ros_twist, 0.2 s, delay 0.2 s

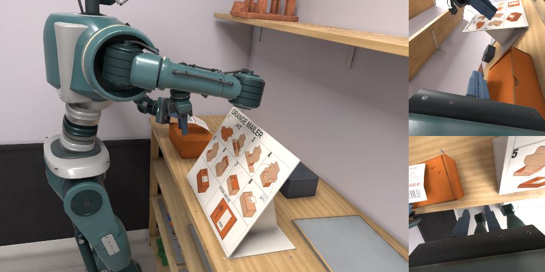R 322 -16 983, 18 11 -98, -17 -98 -14, 33. L 405 177 962, 42 -91 3, -14 -10 -99, 0. Base. Camera -179 -1024 1408, 47 80 -37, 88 -48 8

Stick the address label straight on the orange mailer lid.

right_twist: {linear: {x: 0.009, y: 0.032, z: -0.002}, angular: {x: 0.02, y: -0.03, z: 0.01}}
right_gripper: {position: 0.033}
left_twist: {linear: {x: -0.008, y: -0.001, z: -0.056}, angular: {x: 0.00, y: 0.00, z: 0.00}}
left_gripper: {position: 0.000}
cmd_vel: {linear: {x: 0.000, y: 0.000}, angular: {z: 0.00}}
